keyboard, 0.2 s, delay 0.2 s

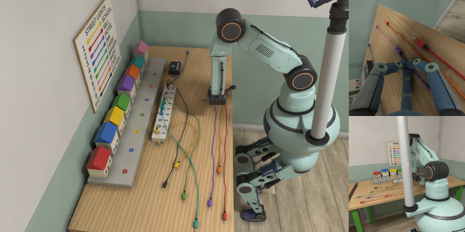R 203 1014 1230, 10 58 81, -8 82 -57, 0, tips 0 -8 144, 7 4 143, -7 3 143. Base. Camera 1790, -1 69 72, 100 2 0

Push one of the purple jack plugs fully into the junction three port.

> r2 z29 thumb 0 -7 0 index 7 4 0 middle -11 7 1
